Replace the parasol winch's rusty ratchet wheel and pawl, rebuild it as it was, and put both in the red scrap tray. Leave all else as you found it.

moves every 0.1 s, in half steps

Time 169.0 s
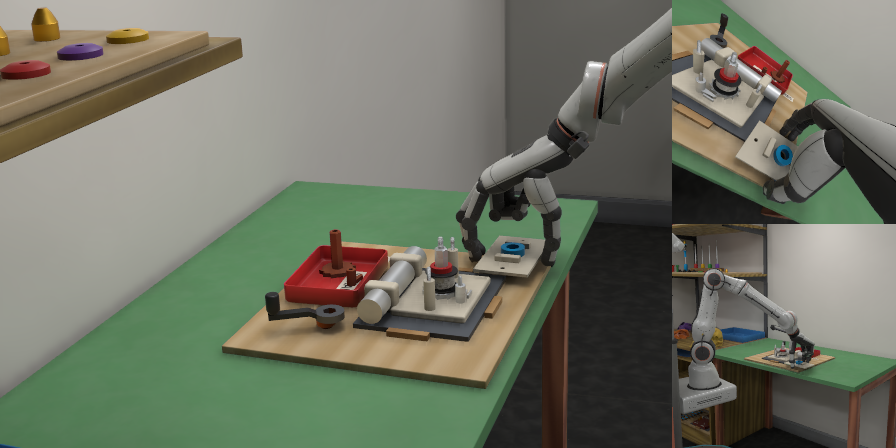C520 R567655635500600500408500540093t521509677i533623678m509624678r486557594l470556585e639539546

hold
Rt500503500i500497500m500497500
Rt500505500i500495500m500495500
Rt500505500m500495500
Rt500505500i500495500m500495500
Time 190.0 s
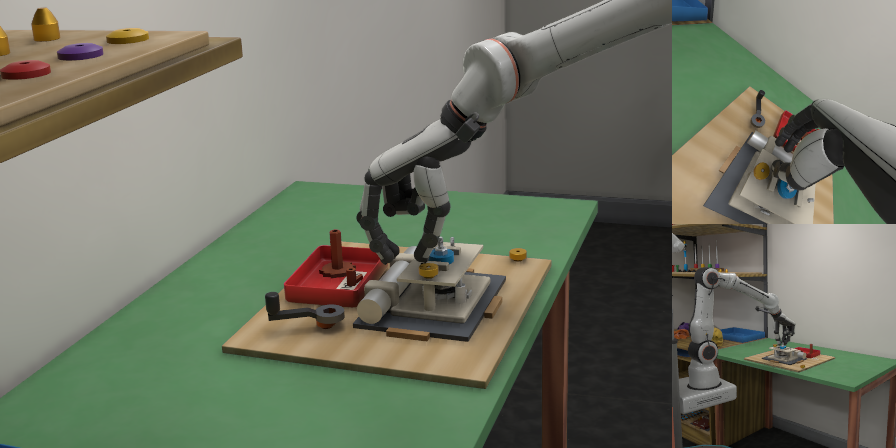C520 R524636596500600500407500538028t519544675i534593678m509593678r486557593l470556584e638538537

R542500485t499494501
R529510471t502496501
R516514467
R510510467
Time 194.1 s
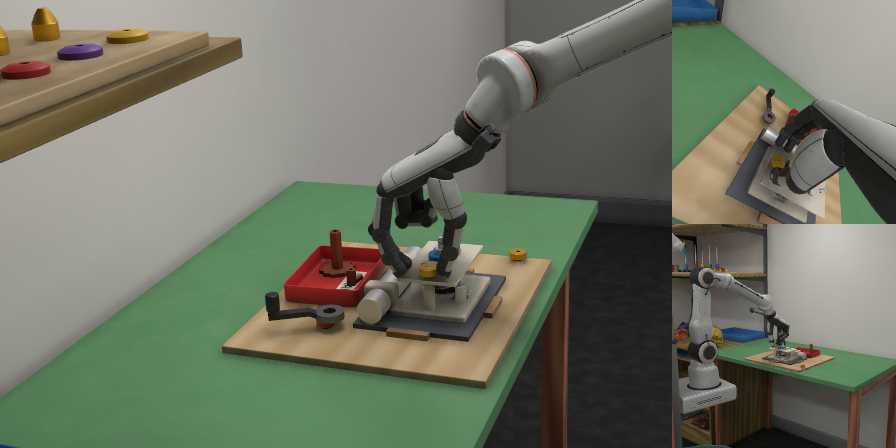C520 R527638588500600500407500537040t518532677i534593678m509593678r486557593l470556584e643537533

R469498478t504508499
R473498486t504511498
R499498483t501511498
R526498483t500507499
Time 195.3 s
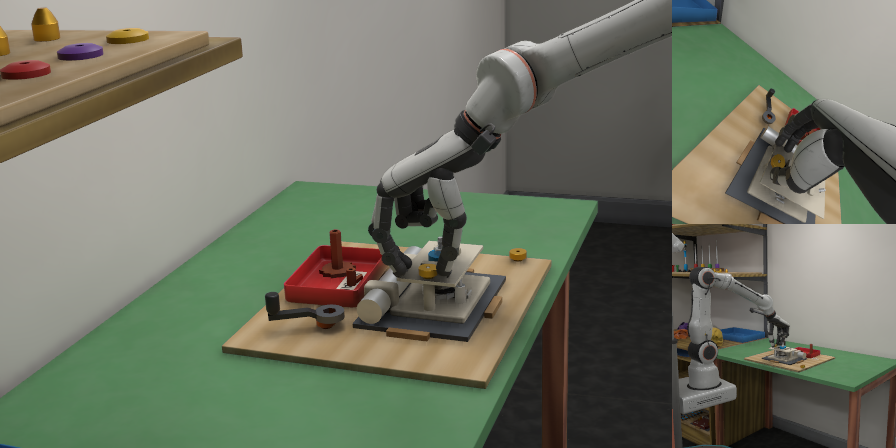C520 R527638588500600500407500537039t518533678i534593678m509593678r486557593l470556584e643537533

R469498478t505507499
R473498486t504510498
R497498482t501510498
R522498481t500509498
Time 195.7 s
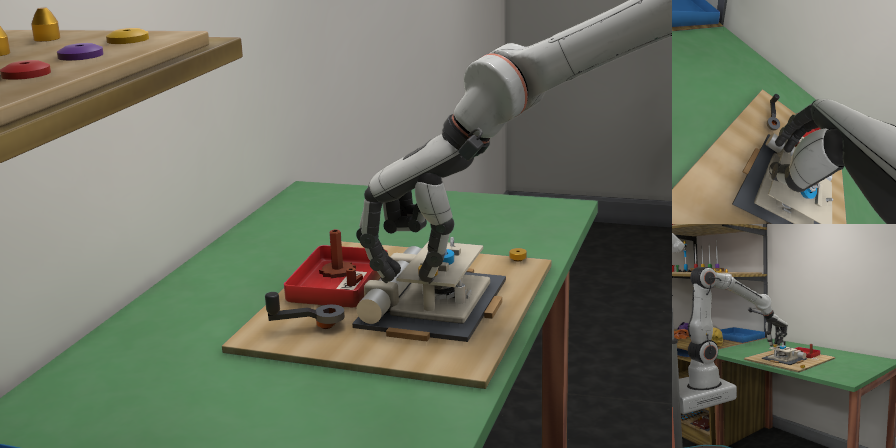C520 R524638584500600500407500537031t523542676i534593678m509593678r486557593l470556584e642537534

R544498505t499501500
R548498537t498498501
R524498547t498497501
R495500538
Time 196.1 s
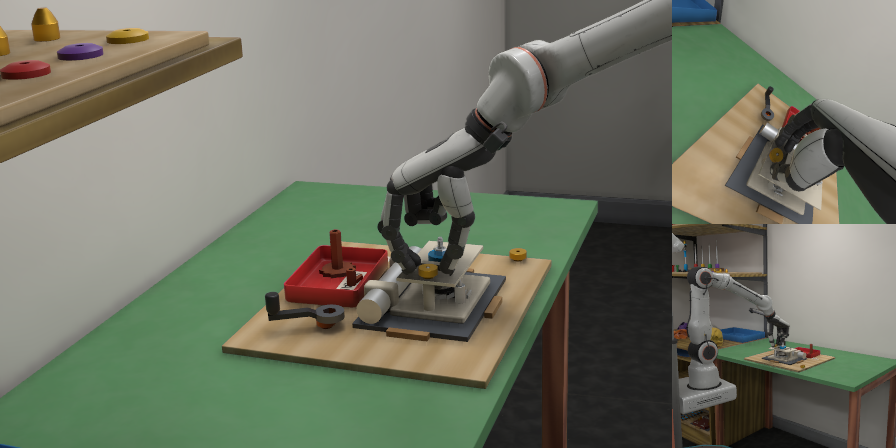C520 R530637590499600500407499538032t521540676i534593678m509593678r486557593l470556584e646537532

R485502510t500499500
R486500485
R481498473
R473498471
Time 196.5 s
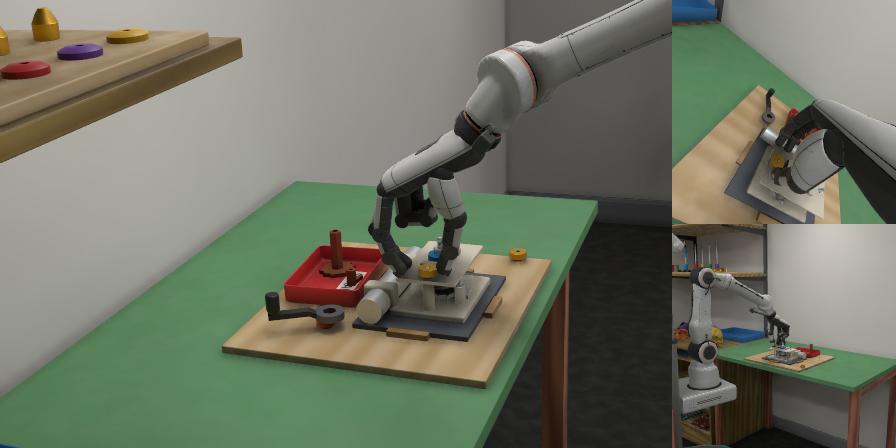C520 R527638589500600500407500537039t514533677i534593678m509593678r486557593l470556584e643537533

R469498476500500500500t508506499
R472498481t511511499
R495498482t507514498
R522498481t503510499
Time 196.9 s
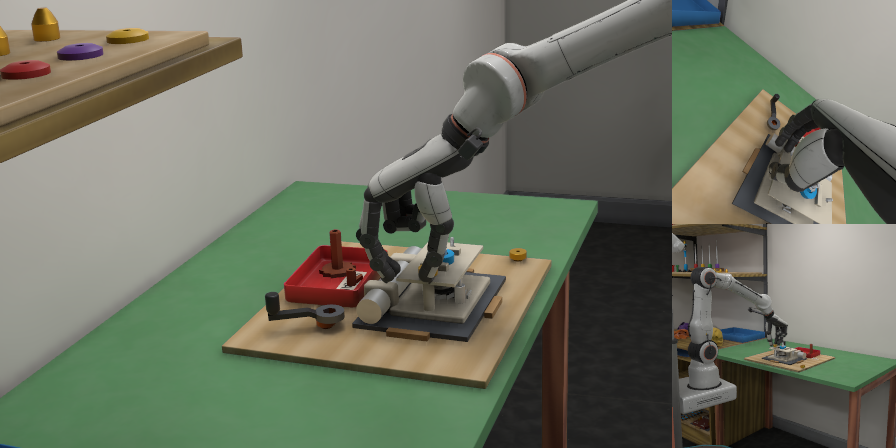C520 R523638585501600500407501537032t524540676i534593678m509593678r486557593l470556584e641537534

R544498505t499502500
R551498534t497497500
R533498529t496496500
hold
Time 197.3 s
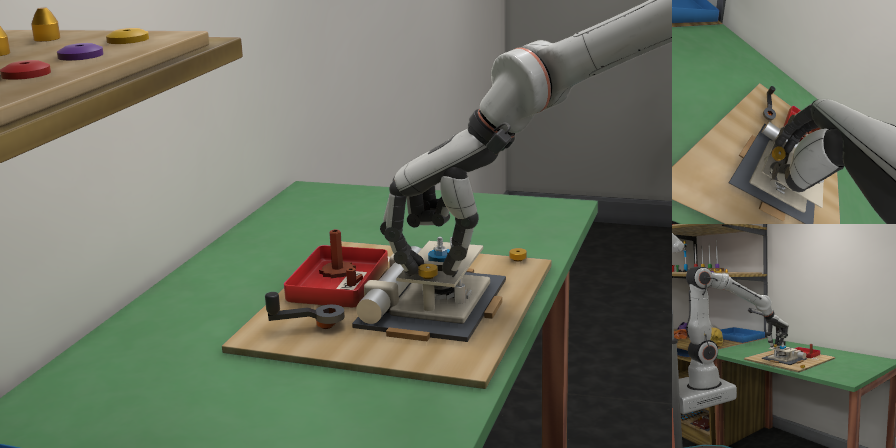C520 R532637588500600500407500537032t522540676i534593678m509593678r486557593l470556584e647537531

R502500501
hold
R499500504
R491500516
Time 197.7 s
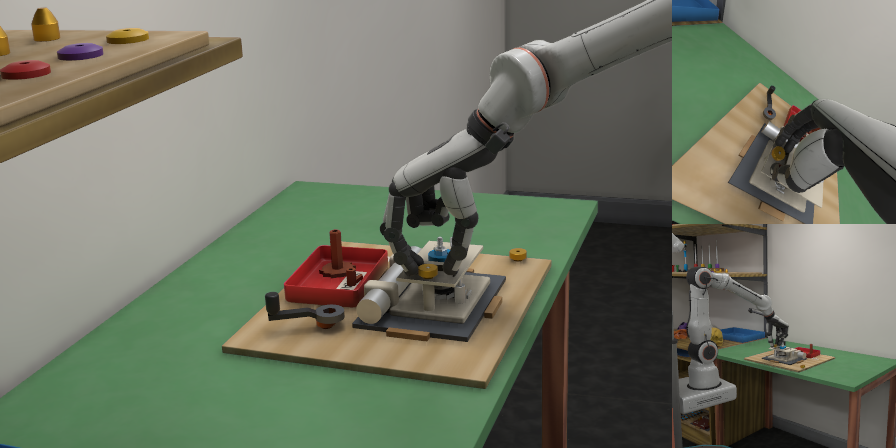C520 R531638589500600500407500537032t521540676i534593678m509593678r486557593l470556584e646537531

R484500527m500501500
R484500512
R487498486
R481496473t501501500
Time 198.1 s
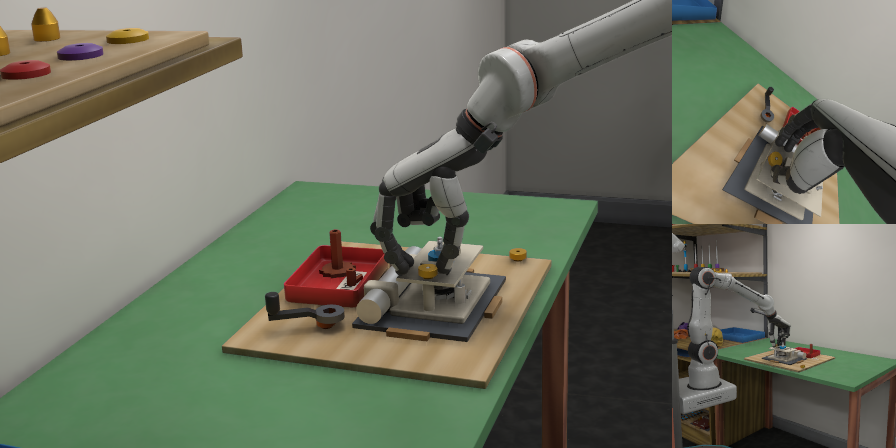C520 R528638590501600500407501537036t518536676i534593678m509594678r486557593l470556584e643537533

R473498471
R469500476t506506500
R472500481t511511500
R495498482t508514499
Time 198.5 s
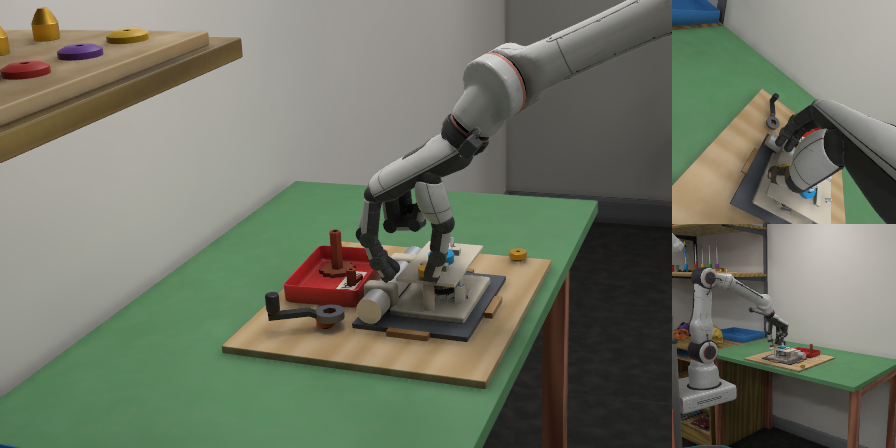C520 R522638585501600500407501537035t523537677i534594678m509594678r486557593l470556584e641538534

R522498481499498502500t503512498
R539498503499490502500t499502499
R541498531500480500500t497497500
R529498529500474500500
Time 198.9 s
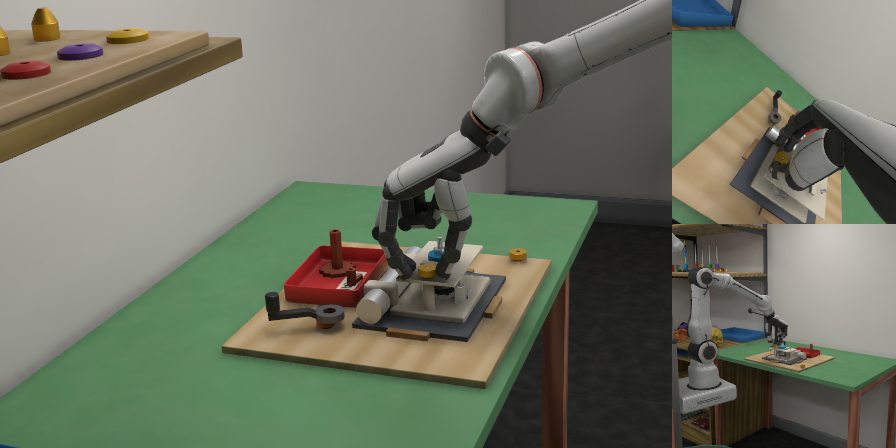C520 R530638587500600500404500527031t523541676i534593678m509594678r486557593l470556584e645537532

R513498514499472502500
R501500502500472500500t499498500
R500502500500474500500
R500502500498482499500
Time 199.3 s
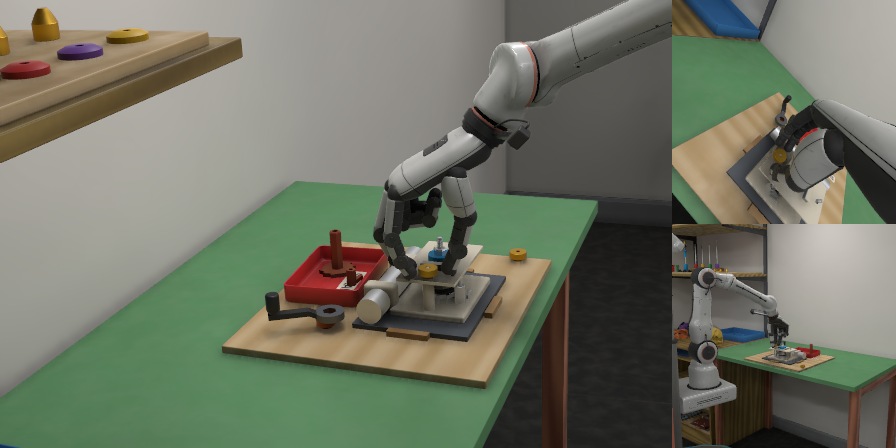C520 R530638588500600501400500508033t522539676i534593678m509594678r486557593l470556584e642537534

hold
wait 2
Rt500501500i500499500m500499500
Rt500504500i500496500m500495500
hold
